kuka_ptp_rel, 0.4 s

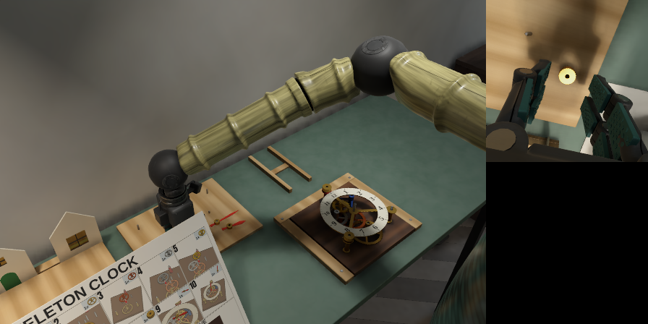R joints 89 9 66 80 -87 -66 -23, 769 126 73, 0 -1 -100, -100 -5 0, 50. Torso joints 826. Base. Camera 80 381 918, 65 -41 -64, -56 -83 -3

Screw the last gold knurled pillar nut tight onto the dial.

PTP_REL {A1 -0.45, A2 -0.33, A3 -0.40, A4 -0.62, A5 0.13, A6 0.36, A7 -2.55}
